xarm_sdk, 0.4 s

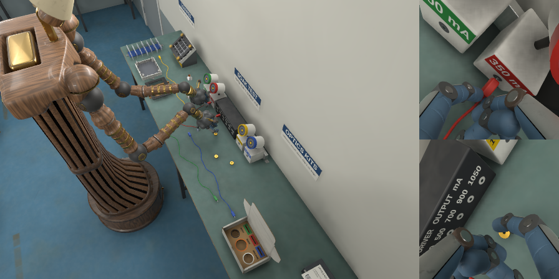R 749 -218 86, 58 -15 -80, -77 20 -60, 0, tips 0 19 149, 20 0 179, 0 -24 109, -20 0 179. L 808 49 50, 60 1 -80, 80 1 60, 0, tips 0 -19 149, 13 -13 175, 0 24 109, -8 -12 174. Base. Camera 187 -1378 1688, 24 54 -80, 91 -42 -2
right.set_servo_cartesian([748.5, -218.1, 85.8, -143.2, 0.2, -104.4])
right.set_gripper_position(0)
right.move_thumb(0.0, 19.2, 149.5)
right.move_index(20.0, -0.1, 178.6)
right.move_middle(0.0, -23.9, 109.3)
right.move_ring(-20.0, 0.3, 178.8)
left.set_servo_cartesian([808.0, 49.1, 49.8, 143.4, -0.1, 90.8])
left.set_gripper_position(0)
left.move_thumb(0.0, -19.0, 149.3)
left.move_index(13.4, -12.5, 175.1)
left.move_middle(0.0, 24.1, 109.4)
left.move_ring(-7.5, -12.0, 173.6)
base.move(0.0, 0.0, 0.0)

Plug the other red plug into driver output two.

right.set_servo_cartesian([748.9, -218.1, 85.4, -143.2, 0.2, -104.4])
right.move_thumb(0.0, 23.9, 146.5)
right.move_index(19.9, -0.2, 178.6)
right.move_middle(0.0, -25.7, 113.4)
right.move_ring(-19.9, 0.4, 178.8)
left.set_servo_cartesian([827.9, 50.3, 53.2, 142.8, 0.0, 90.8])
left.move_thumb(0.0, -23.9, 145.9)
left.move_index(1.4, -2.3, 168.8)
left.move_middle(0.0, 25.6, 112.9)
left.move_ring(5.2, -4.5, 165.7)
base.move(-0.3, 0.0, 0.0)
